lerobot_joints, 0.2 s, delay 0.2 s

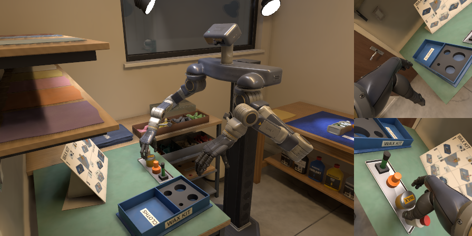R joints 77 54 -106 114 40 -57 18, 426 -181 881, 0 0 -100, 90 44 0, 80, tips 15 -1 124, 24 94 125, 6 94 125, -10 40 66, -22 39 60. L joints 87 64 -61 110 77 -87 -7, 417 360 1063, 0 0 -100, -94 33 0, 96, tips 15 12 123, 21 -106 124, 4 -106 125, -13 -107 122, -28 -104 102. Torso joints 616. Base. Camera 955 988 1576, -49 -80 -35, -85 53 -3
{"right_j1.pos": 77.4, "right_j2.pos": 54.0, "right_j3.pos": -106.2, "right_j4.pos": 114.3, "right_j5.pos": 40.0, "right_j6.pos": -56.5, "right_j7.pos": 18.3, "right_grip.pos": 83, "right_thumb_x.pos": 15.4, "right_thumb_y.pos": -0.7, "right_thumb_z.pos": 124.2, "right_index_x.pos": 24.0, "right_index_y.pos": 94.3, "right_index_z.pos": 125.3, "right_middle_x.pos": 6.0, "right_middle_y.pos": 94.2, "right_middle_z.pos": 125.3, "right_ring_x.pos": -10.0, "right_ring_y.pos": 40.3, "right_ring_z.pos": 66.3, "right_little_x.pos": -21.7, "right_little_y.pos": 38.7, "right_little_z.pos": 59.8, "left_j1.pos": 87.2, "left_j2.pos": 64.3, "left_j3.pos": -61.1, "left_j4.pos": 110.3, "left_j5.pos": 77.1, "left_j6.pos": -87.2, "left_j7.pos": -7.2, "left_grip.pos": 100, "left_thumb_x.pos": 15.1, "left_thumb_y.pos": 12.0, "left_thumb_z.pos": 123.1, "left_index_x.pos": 21.1, "left_index_y.pos": -105.7, "left_index_z.pos": 124.2, "left_middle_x.pos": 4.0, "left_middle_y.pos": -106.2, "left_middle_z.pos": 125.3, "left_ring_x.pos": -12.5, "left_ring_y.pos": -106.9, "left_ring_z.pos": 121.6, "left_little_x.pos": -28.1, "left_little_y.pos": -104.4, "left_little_z.pos": 102.2, "t1.pos": 616.3, "forward.pos": 0.0, "left.pos": 0.0, "turn_left.pos": 0.0}

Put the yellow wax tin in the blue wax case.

{"right_j1.pos": 79.2, "right_j2.pos": 51.5, "right_j3.pos": -110.1, "right_j4.pos": 111.2, "right_j5.pos": 37.1, "right_j6.pos": -52.6, "right_j7.pos": 16.9, "right_grip.pos": 83, "right_thumb_x.pos": 15.1, "right_thumb_y.pos": -1.3, "right_thumb_z.pos": 124.0, "right_index_x.pos": 24.0, "right_index_y.pos": 94.2, "right_index_z.pos": 125.3, "right_middle_x.pos": 6.0, "right_middle_y.pos": 94.0, "right_middle_z.pos": 125.3, "right_ring_x.pos": -10.1, "right_ring_y.pos": 40.4, "right_ring_z.pos": 66.2, "right_little_x.pos": -21.5, "right_little_y.pos": 38.7, "right_little_z.pos": 59.7, "left_j1.pos": 87.2, "left_j2.pos": 64.3, "left_j3.pos": -61.1, "left_j4.pos": 110.3, "left_j5.pos": 77.1, "left_j6.pos": -87.1, "left_j7.pos": -7.2, "left_grip.pos": 100, "left_thumb_x.pos": 15.0, "left_thumb_y.pos": 12.0, "left_thumb_z.pos": 123.1, "left_index_x.pos": 21.1, "left_index_y.pos": -105.7, "left_index_z.pos": 124.2, "left_middle_x.pos": 4.0, "left_middle_y.pos": -106.2, "left_middle_z.pos": 125.3, "left_ring_x.pos": -12.6, "left_ring_y.pos": -106.9, "left_ring_z.pos": 121.5, "left_little_x.pos": -28.2, "left_little_y.pos": -104.4, "left_little_z.pos": 102.2, "t1.pos": 616.3, "forward.pos": 0.0, "left.pos": 0.0, "turn_left.pos": 0.0}
